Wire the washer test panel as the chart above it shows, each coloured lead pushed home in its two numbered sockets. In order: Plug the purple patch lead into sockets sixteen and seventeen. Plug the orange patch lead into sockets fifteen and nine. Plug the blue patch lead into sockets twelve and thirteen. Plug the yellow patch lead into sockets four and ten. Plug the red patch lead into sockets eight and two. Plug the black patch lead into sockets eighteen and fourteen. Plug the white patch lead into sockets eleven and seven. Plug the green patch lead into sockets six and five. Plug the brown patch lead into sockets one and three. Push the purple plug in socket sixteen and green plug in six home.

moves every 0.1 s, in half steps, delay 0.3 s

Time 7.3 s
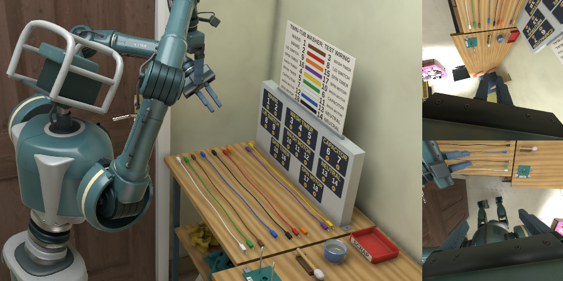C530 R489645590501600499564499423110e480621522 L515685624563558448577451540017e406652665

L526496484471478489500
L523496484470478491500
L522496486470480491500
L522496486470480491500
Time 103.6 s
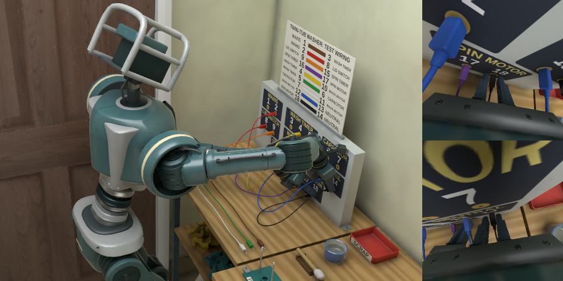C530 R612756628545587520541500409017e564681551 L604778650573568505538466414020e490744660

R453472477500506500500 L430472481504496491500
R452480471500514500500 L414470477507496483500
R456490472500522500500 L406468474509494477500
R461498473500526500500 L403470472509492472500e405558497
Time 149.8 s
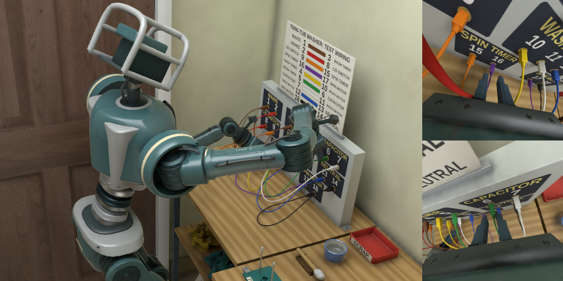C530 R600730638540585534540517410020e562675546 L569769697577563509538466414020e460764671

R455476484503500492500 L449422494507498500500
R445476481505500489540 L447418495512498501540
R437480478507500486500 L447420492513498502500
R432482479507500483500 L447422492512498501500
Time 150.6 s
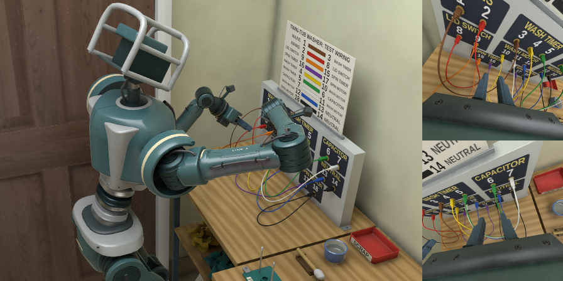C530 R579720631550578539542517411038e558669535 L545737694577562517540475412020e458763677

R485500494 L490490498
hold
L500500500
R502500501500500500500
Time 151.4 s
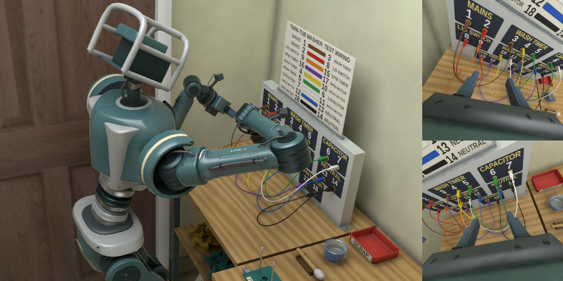C530 R567718627557570542544517412060e557667533 L536727693576562518540477411060e460761680

hold
hold
hold
hold
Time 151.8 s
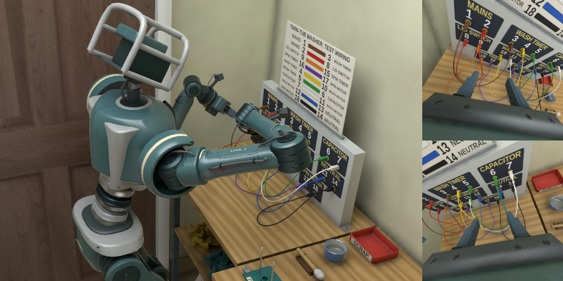C530 R567718627557570542544517412060e557667533 L536727693576562518540477411060e460761680

hold
hold
hold
hold
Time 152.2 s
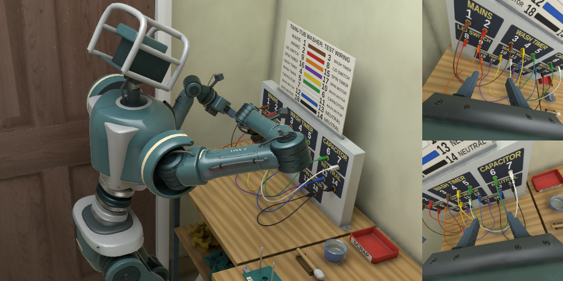C530 R567718627557570542544517412060e557667533 L536727693576562518540477411060e460761680

hold
hold
hold
hold
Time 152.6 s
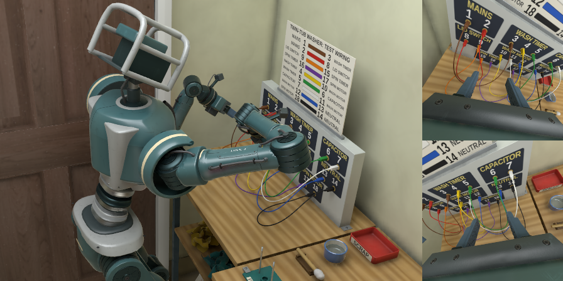C530 R567718627557570542544517412060e557667533 L536727693576562518540477411060e460761680

done
